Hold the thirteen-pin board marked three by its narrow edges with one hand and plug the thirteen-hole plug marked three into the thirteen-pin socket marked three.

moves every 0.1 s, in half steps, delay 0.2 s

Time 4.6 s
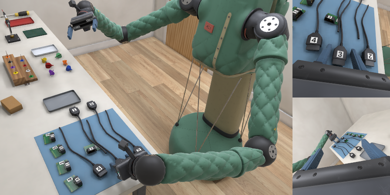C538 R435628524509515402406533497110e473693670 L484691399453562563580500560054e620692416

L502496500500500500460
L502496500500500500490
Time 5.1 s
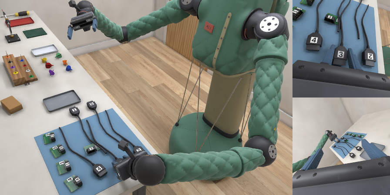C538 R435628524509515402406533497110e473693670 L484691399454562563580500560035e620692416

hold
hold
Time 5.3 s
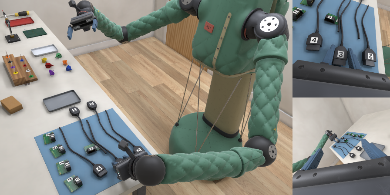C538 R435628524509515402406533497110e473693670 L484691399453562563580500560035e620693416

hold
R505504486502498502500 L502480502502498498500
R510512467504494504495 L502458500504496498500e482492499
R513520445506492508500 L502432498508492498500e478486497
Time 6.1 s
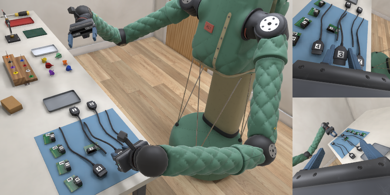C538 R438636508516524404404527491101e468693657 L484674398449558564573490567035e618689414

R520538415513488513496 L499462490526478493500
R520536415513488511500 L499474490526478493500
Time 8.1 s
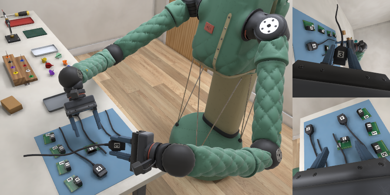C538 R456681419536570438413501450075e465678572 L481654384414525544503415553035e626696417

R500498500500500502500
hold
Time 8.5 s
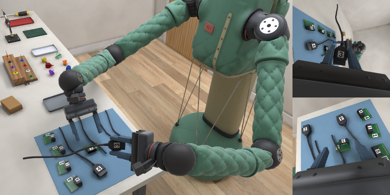C538 R456682418535571439413500450075e465677571 L481653384413525543502415553035e626696417

hold
R500494506 L498494506
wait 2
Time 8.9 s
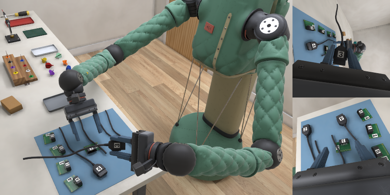C538 R456682418535571439413500450075e465677571 L481653384413525543502415553035e626696417

hold
R504506498
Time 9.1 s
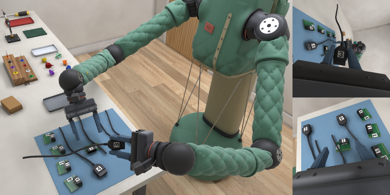C538 R456681419535571439413500450075e465677571 L480653384413525543502415553035e626696417

R506518494
R508528492
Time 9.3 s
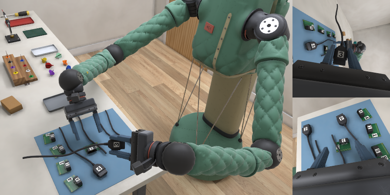C538 R456682419535571439413500450075e465677571 L480653384413525543502415553035e626696417

R508530492
R506526494 L500494504
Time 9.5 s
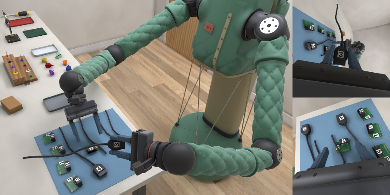C538 R457685417535571439413500450075e466679570 L481653384413525543502415553035e626696417

R504520496
R502514500
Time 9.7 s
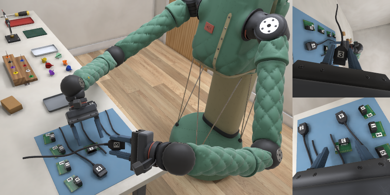C538 R458688416535571439413500450075e467680570 L480653384413525543502415553035e626696417

R502508502
R502502502
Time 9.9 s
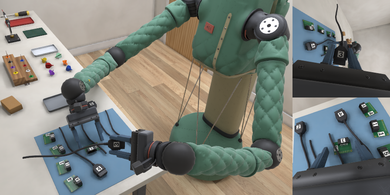C538 R458691416535571439413500450075e468681570 L480653384413525543502415553035e626696417

hold
R500498502500500500460
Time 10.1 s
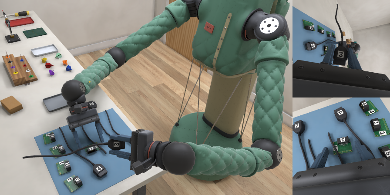C538 R458692416535571439413500450075e468681570 L480653384413525543502415553035e626696417

R500498502500500500460
R500496502500500500460
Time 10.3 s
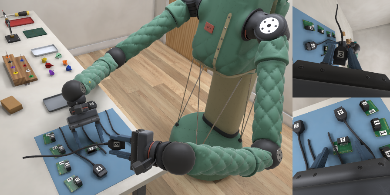C538 R458692416535571439413500450075e468681570 L481653384413525543502415553035e626696417

R502496502500500500460
R502496504500500500490
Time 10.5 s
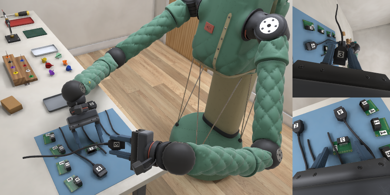C538 R458692416535571439413500450054e468681569 L480653384413525543502415553035e626696417

R500496504500500500490
R500496502498500500490
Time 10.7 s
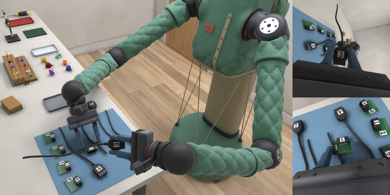C538 R458692416535571439413500450054e468681570 L480653384413525543502415553035e626696417

hold
hold
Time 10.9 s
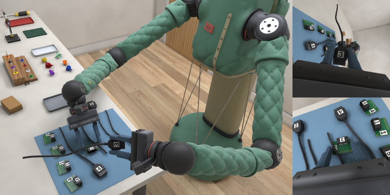C538 R458692416535571439413500450054e468681570 L480653384413525543502415553035e626696417

hold
hold
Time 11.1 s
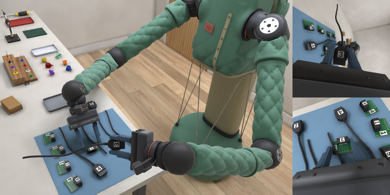C538 R458692415535571438413500450054e468681570 L480653384413525543502415553035e626696417

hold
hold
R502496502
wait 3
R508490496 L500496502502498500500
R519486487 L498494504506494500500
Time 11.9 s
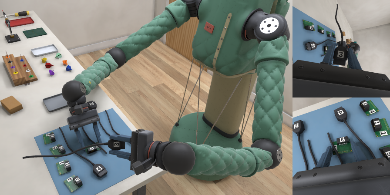C538 R458692415535571438413500450054e468681570 L480653384413525543502415553035e626696417

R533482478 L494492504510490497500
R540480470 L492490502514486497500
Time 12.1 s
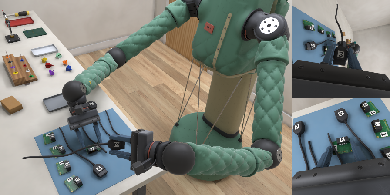C538 R460691414535570438413500450054e469681568 L480653384413525542500414551035e626696417

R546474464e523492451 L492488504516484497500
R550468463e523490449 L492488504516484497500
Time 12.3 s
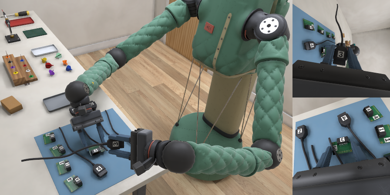C538 R464689410535571438413500450055e470680565 L479652384411524539497412546035e627697417

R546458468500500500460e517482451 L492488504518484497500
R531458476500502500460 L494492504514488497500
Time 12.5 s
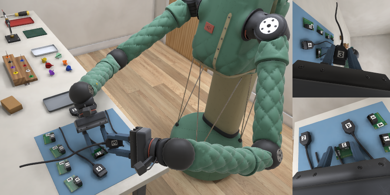C538 R470686406535571438413500450044e472679561 L478651385409522535493409540035e627697418

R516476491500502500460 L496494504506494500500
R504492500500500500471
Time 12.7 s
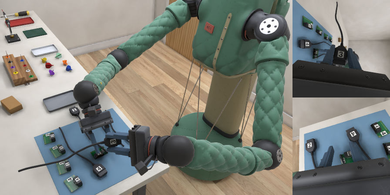C538 R474681402535571438413500451019e472677558 L477651385407521531490407534035e628698418

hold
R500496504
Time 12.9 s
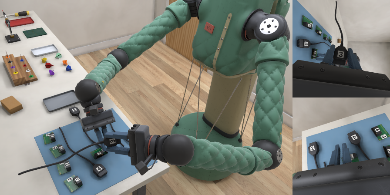C538 R474681402535571439413500451000e472676557 L477651385407521531490406534035e627698418

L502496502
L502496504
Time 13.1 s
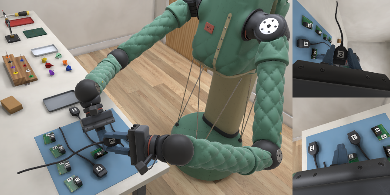C538 R474681402535571439413500451000e472676557 L477651385407521531490406534035e628698418

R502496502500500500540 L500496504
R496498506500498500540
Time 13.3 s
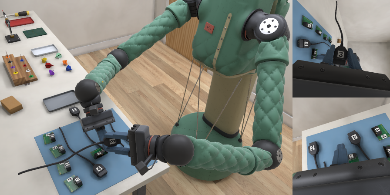C538 R474681403535571439413500451000e472676557 L477651385407521531490406534035e628698418

R489500513500496500540
R477504523500494500540
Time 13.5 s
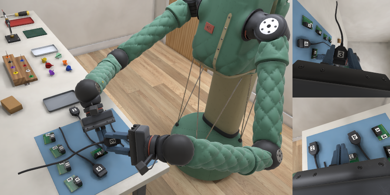C538 R473682403535571439413500450034e472676557 L477651385407521531490406534035e628698418

R470506532500492500526
R468506534498490500500
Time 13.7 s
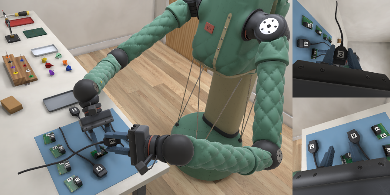C538 R471682405536571440414500448062e471676559 L477651385407521531490406534035e628698418

R470504530498490500500
R477504523500494500500
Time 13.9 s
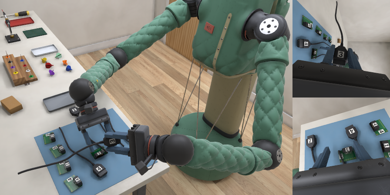C538 R468683408539571441416500445067e470677561 L477651385407521531490406534035e628698418

R485502517500496500500
R493500510
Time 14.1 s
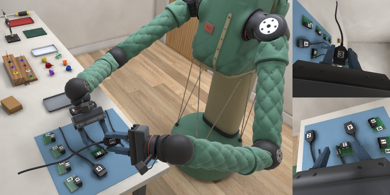C538 R465684411540571442418500443067e469677563 L477651385407521531490406534035e628698418

hold
hold
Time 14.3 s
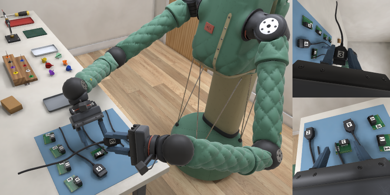C538 R464685412541570442418500442067e469677564 L477651385407521531490406534035e628698418

hold
R502500502
R504506500
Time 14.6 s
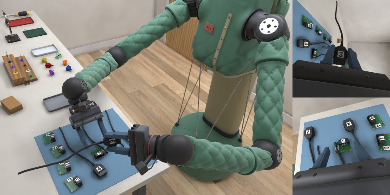C538 R464685412541570442418500442067e469677564 L477651385407521531490406534035e628698418

R504516496
R506520496
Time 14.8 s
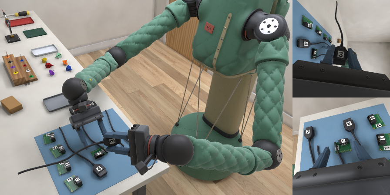C538 R464686411541571442418500442067e469677564 L477651385407521531490406534035e628698418

R506520498
R504518498
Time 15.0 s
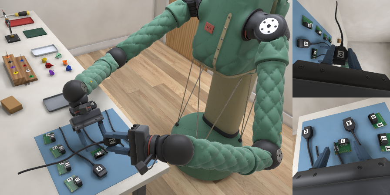C538 R465689410541571442418500442067e470678563 L477651385407521531490406534035e628698418

R502514500
R502508500
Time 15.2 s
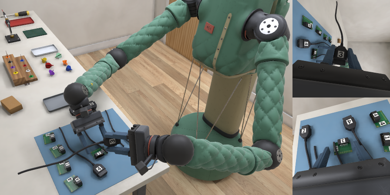C538 R465691410541571442418500442067e470679563 L477651385407521531490406534035e628698418

R500502502
hold
